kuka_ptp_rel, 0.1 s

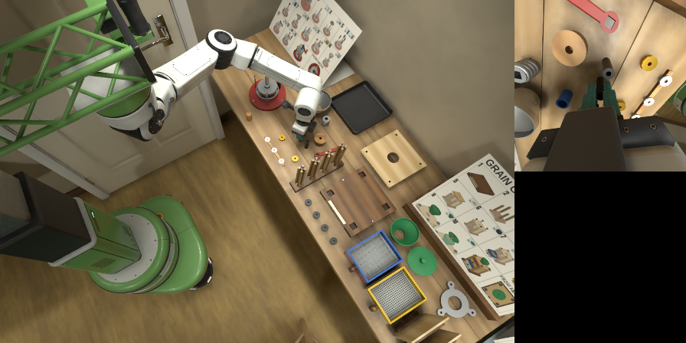R joints -36 72 107 80 -74 -71 11, 811 -74 44, 0 0 -100, -87 -49 0, 14. Torso joints 512. Base. Camera 398 -536 1203, 15 34 -93, 86 -50 -4

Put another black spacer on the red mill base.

PTP_REL {A1 -0.14, A2 1.49, A3 -0.05, A4 1.21, A5 -1.18, A6 -0.45, A7 -0.60}
GRIP(0.0)
